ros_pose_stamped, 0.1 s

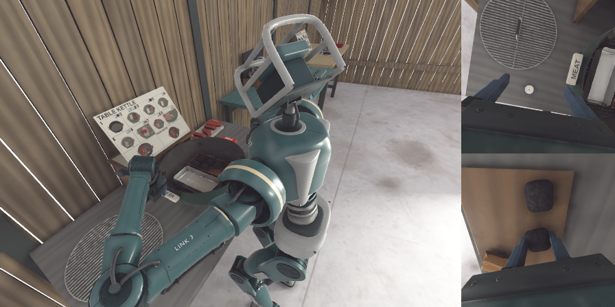R 343 -434 40, -1 0 -100, 96 27 -1, 43. L 390 304 300, 30 0 -95, -1 -100 0, 110. Base. Camera -122 529 856, 45 -65 -61, -85 -52 -7
right_pose: {position: {x: 0.3430, y: -0.4337, z: 0.0396}, orientation: {x: -0.602, y: -0.798, z: 0.004, w: 0.004}}
right_gripper: {position: 0.0430}
left_pose: {position: {x: 0.3901, y: 0.3043, z: 0.3004}, orientation: {x: -0.988, y: 0.004, z: -0.153, w: 0.001}}
left_gripper: {position: 0.1100}
base: {forward: 0.0000, left: 0.0000, turn_left: 0.000}

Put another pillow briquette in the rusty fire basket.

right_pose: {position: {x: 0.3445, y: -0.4274, z: 0.0727}, orientation: {x: -0.604, y: -0.797, z: 0.004, w: 0.004}}
right_gripper: {position: 0.0330}
left_pose: {position: {x: 0.3900, y: 0.3043, z: 0.3004}, orientation: {x: -0.988, y: 0.004, z: -0.153, w: 0.001}}
base: {forward: 0.0000, left: -0.0001, turn_left: 0.000}
